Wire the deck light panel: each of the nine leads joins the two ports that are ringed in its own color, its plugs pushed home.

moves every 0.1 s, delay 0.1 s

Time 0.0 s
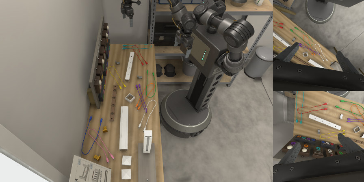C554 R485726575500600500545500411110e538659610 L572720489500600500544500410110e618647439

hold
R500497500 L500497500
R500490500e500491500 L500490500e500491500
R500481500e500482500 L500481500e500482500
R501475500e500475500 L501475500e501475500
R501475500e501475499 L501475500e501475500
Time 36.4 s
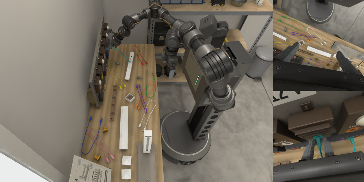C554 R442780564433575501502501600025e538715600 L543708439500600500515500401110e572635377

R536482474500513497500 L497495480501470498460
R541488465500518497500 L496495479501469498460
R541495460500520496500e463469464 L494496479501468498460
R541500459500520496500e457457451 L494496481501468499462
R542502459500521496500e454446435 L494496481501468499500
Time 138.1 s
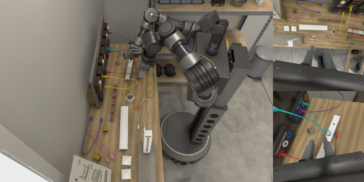C554 R483790552473576559591500542026e525696548 L506694419480598504519500598027e558637366

R532501519500522499500e502489493
R531501518500521500500e502494500
R529502516500519500500e502496503
R524502514500516500500e502494502
R515501509499510499500e501496500
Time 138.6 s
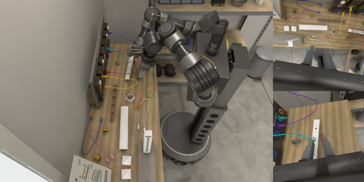C554 R498791560494576564600500509026e526692546 L506694420480598504519500598027e558637366

hold
hold
R499500499500500500500
hold
R499507501500500500485
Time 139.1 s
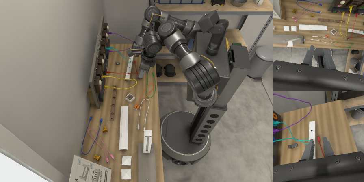C554 R501791562498577564600500503026e526690546 L506694420480598504519500598027e558637366

R499521503
R498535505
R496544506
R495548506
R496550506
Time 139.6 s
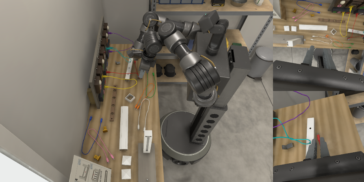C554 R500804564499577564600499503011e524700546 L506694420480598504519500598027e558637366

R497546505
R497540505e497538501
R498533504e500535505
R499527503e501531506
R500519502
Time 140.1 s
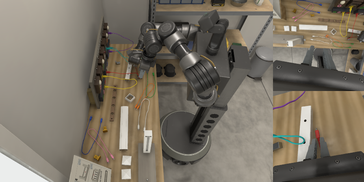C554 R498825566499577564600499503011e522720546 L506694420480598504519500598027e557636366

hold
hold
hold
R500500500501500500489
hold
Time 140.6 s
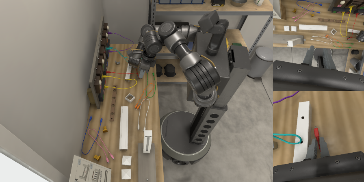C554 R498828566498577564600500503011e522725547 L506694419480598504519500598027e558637367

R500500500500500500500
hold
hold
hold
hold
R505498500
